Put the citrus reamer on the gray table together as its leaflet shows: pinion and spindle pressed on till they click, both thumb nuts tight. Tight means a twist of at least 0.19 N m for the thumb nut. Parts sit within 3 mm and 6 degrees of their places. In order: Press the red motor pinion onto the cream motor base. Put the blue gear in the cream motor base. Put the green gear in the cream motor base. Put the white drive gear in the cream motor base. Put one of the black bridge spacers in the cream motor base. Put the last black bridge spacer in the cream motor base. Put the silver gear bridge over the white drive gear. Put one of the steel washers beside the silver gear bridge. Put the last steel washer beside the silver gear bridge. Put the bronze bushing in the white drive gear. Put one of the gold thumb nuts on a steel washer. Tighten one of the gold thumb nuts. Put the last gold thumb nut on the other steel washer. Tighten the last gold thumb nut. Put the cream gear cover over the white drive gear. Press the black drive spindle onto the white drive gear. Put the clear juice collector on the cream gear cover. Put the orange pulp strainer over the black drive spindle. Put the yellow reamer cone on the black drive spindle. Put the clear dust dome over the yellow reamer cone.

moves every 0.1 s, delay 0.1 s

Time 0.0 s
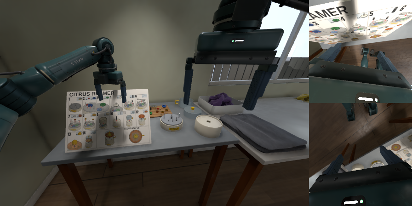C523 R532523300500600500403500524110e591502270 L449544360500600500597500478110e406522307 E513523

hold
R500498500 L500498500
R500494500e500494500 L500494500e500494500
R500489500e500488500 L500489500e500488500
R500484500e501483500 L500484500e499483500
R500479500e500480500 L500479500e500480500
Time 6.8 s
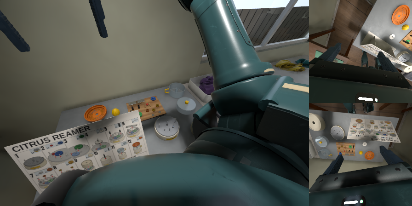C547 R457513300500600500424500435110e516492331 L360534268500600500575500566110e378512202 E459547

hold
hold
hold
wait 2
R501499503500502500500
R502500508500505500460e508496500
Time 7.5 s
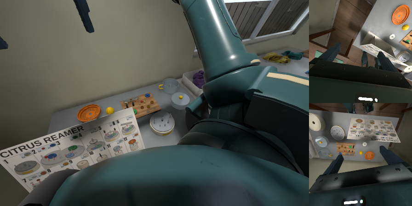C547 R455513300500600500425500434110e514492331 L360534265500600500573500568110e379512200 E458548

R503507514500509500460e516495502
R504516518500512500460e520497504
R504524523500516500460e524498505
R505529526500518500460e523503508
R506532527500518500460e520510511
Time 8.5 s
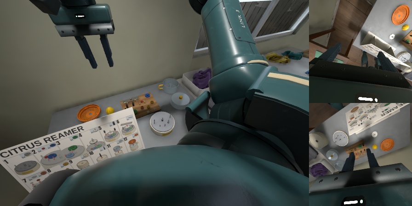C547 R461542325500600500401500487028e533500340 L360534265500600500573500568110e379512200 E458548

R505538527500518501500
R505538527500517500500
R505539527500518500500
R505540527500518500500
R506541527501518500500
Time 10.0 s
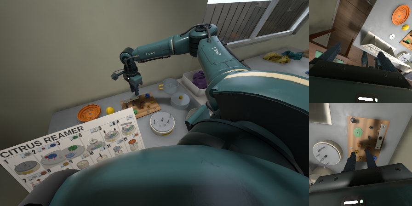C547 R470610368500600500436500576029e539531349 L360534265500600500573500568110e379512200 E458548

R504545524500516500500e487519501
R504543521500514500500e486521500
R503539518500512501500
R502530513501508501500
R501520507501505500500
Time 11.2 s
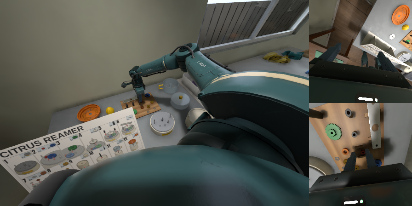C547 R473634379500600500457500590029e531543349 L360534265500600500573500568110e379512200 E458548

R505505507
R505510507
R502514504
R501514501
R501512500
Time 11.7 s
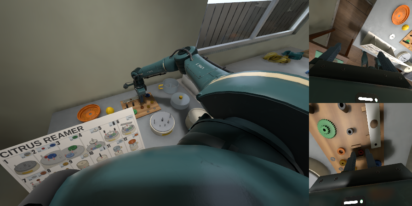C547 R475639382500600500457500590029e530547348 L360534265500600500573500568110e379512200 E458548

R500507500
hold
hold
hold
R500501501499500501500
R500502501
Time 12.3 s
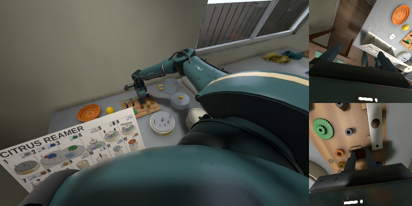C547 R474641382500600500457500590029e530548348 L360534265500600500573500568110e379512200 E458548

R500504501
R499504500
R500504500
R500505500
R500500500
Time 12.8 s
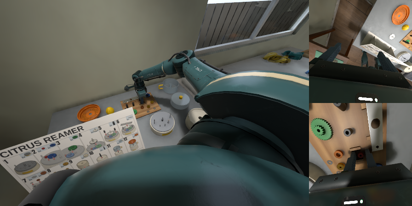C547 R474643382499600500457500590028e529549348 L360534265500600500573500568110e379512200 E458548

hold
hold
R501500500
hold
hold
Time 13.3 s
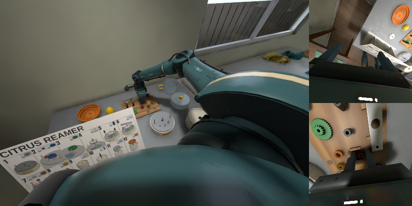C547 R474643382499600500457500590029e529549348 L360534265500600500573500568110e379512200 E458548

R500499500
R500498500500500500471
hold
hold
hold
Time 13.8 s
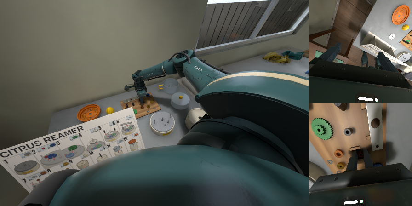C547 R475642382499600499457500590015e530549348 L360534265500600500573500568110e379512200 E458548

hold
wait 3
R500491500
R501482499
R504477494
R508476487
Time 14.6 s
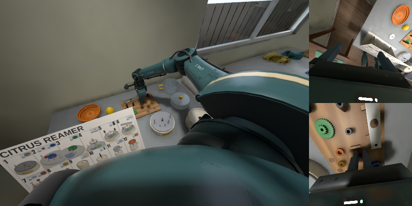C547 R475637381499600500457500590013e533545349 L360534265500600500573500568110e379512200 E458548

R514475477
R519474467
R523477461500501499500
R525479458
R526482456
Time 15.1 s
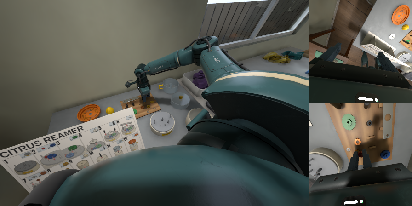C547 R482625368499600500458499591013e547537349 L360534265500600500573500568110e379512200 E458548

R527484455e534490491
R527486455499501499500
R526488455
R527492454
R527496455500501500500
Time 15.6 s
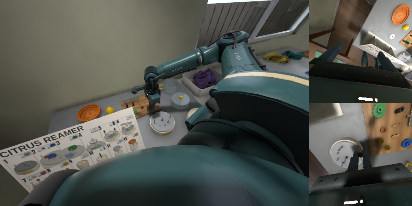C547 R496617344499600500459500591013e566533344 L360534265500600500573500568110e379512200 E458548

R523500460
R518505469
R511513480499500499500
R506519490
R502520497
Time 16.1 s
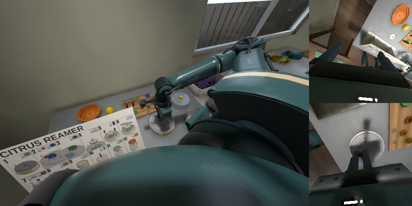C547 R507619325500600500460500592013e575537339 L360534265500600500573500568110e379512200 E458548

R500518499
R500511500
hold
hold
R500500500
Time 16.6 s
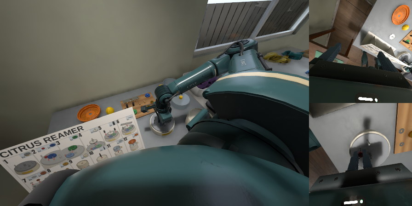C547 R507625325500600500460500592013e574538340 L360534265500600500573500568110e379512200 E458548

hold
R498502499
R497503499500501501500
R497503499
R498504499
R498505499
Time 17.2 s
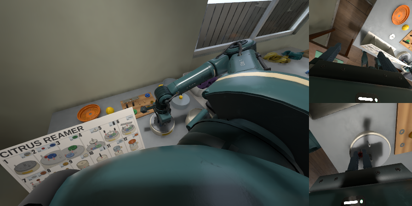C547 R506626324499600500461500592013e572539341 L360534265500600500573500568110e379512200 E458548

R499505500
R500505500
R500505500
R500505500
R500505500
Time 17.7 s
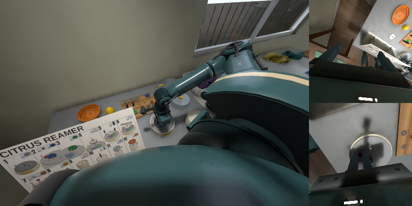C547 R506629324499600500460500592013e571539342 L360534265500600500573500568110e379512200 E458548

R500506500
R500506500
R499505500
R499504500
R499504500
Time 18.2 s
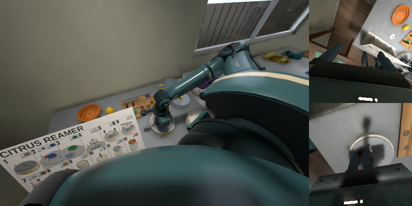C547 R506632324499600500460500592013e570540342 L360534265500600500573500568110e379512200 E458548

hold
R500500500500500500500
hold
hold
hold
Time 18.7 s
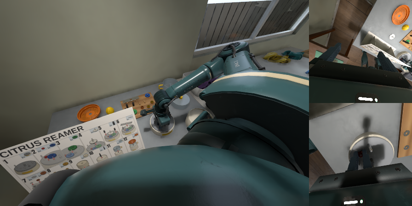C547 R506632324499600500460500592013e570540342 L360534265500600500573500568110e379512200 E458548

hold
hold
R499499500
hold
hold
hold
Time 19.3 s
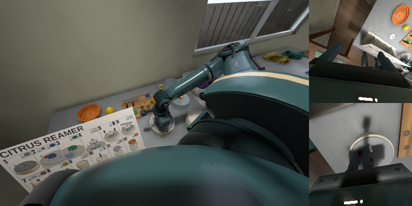C547 R506632324500600500460500592013e570540342 L360534265500600500573500568110e379512200 E458548

R500498500500500500515
R500498500500500500507
R500499500
hold
hold
hold
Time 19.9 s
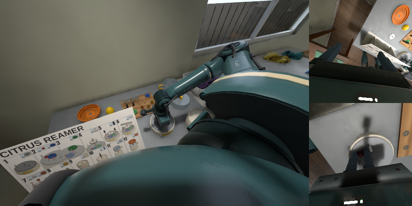C547 R506631324499600500460500592020e570540342 L360534265500600500573500568110e379512200 E458548

R500491500
R500481500
R500472500
R501469501500500500511
R499473506
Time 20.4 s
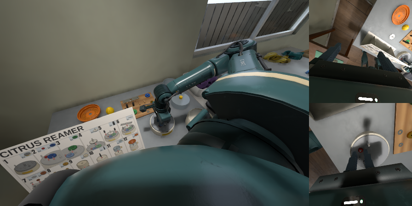C547 R506620324499600500461500592025e574537340 L360534265500600500573500568110e379512200 E458548

R497481513
R493487526
R489492537500499500500
R487497545e486494506
R486501550
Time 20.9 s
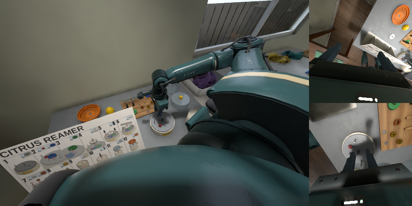C547 R502614340499600499460500592031e573535340 L360534265500600500573500568110e379512200 E458548

R485504551501499500500
R485508551
R485510551
R486511550500499500500
R486513549e470504510
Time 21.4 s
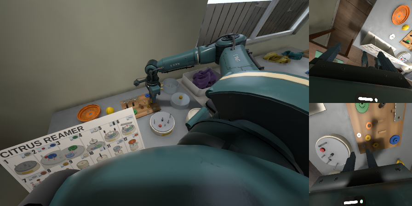C547 R494618367500600499459501591031e560536346 L360534265500600500573500568110e379512200 E458548

R486516549e465505509
R486519548
R486521547
R488523542501499500500
R490525536
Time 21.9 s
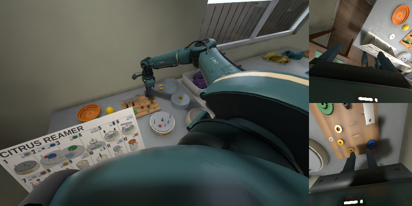C547 R487628392500600499458501591031e540542349 L360534265500600500573500568110e379512200 E458548

R494523523
R497519512
R499511505
hold
hold
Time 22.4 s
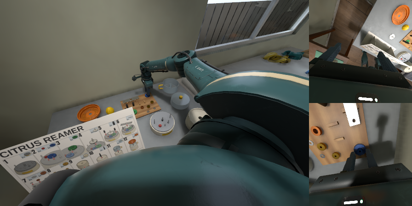C547 R485636399500600500457500590031e530549348 L360534265500600500573500568110e379512200 E458548

hold
R500505499
R500510499500500501500
R500512499
R500510500
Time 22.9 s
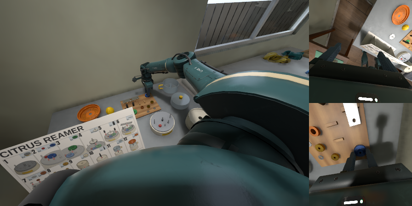C547 R486639399499600500457500590031e530551347 L360534265500600500573500568110e379512200 E458548

R500506499
hold
hold
R501500500500500500468
hold
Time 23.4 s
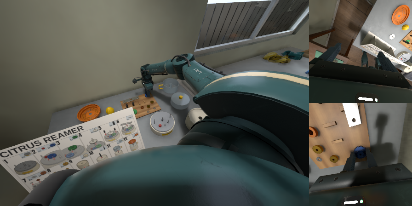C547 R486640399499600500457500590026e530552347 L360534265500600500573500568110e379512200 E458548

R500500501
hold
hold
hold
R500492499
